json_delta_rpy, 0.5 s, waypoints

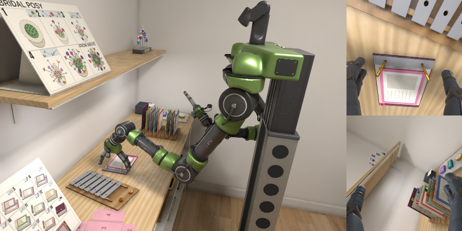R 318 -352 292, 59 -79 17, -35 -43 -83, 126, tips 0 -81 142, 12 80 144, -12 79 143. L 632 50 40, 0 -12 -99, 100 1 0, 126, tips 0 79 144, 12 -78 144, -12 -77 145. Base. Camera 155 1094 760, 17 -92 -36, -98 -20 6

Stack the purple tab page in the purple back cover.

{"right": {"position": {"x": -0.1, "y": 0.0, "z": 0.3}, "thumb": {"thumb_x": 0.0, "thumb_y": -0.3, "thumb_z": -0.6}, "index": {"index_x": 0.0, "index_y": 0.6, "index_z": -0.6}, "middle": {"middle_x": 0.0, "middle_y": 0.1, "middle_z": 0.1}}, "left": {"position": {"x": -1.4, "y": -8.2, "z": 39.3}, "rotation": {"roll": -1.4, "pitch": 0.1, "yaw": -0.2}, "grip": 0.82, "thumb": {"thumb_x": 0.0, "thumb_y": -20.7, "thumb_z": 2.0}, "index": {"index_x": 0.0, "index_y": 17.9, "index_z": 2.4}, "middle": {"middle_x": 0.0, "middle_y": 18.6, "middle_z": 2.3}}, "base": {"forward": 0.0, "left": -0.1, "turn_left": 0.0}}
